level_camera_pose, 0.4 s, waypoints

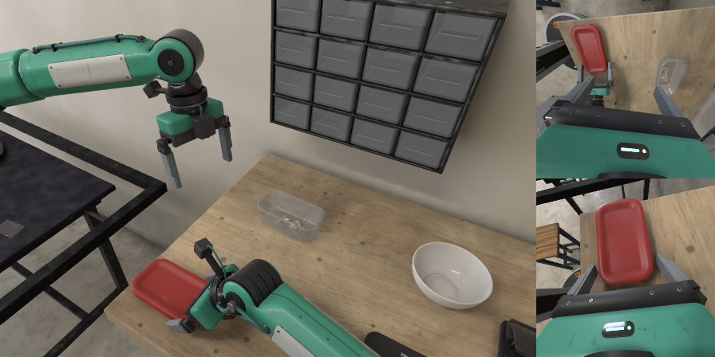R -143 626 385, -59 73 34, 50 0 86, 110. L -122 404 532, 9 99 -11, 71 1 71, 110. Camera 650, 0 63 78, 100 -1 0
R464656346441573534550500586110 L469601383509599489571501571110

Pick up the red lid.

R464657346440572535550500586086
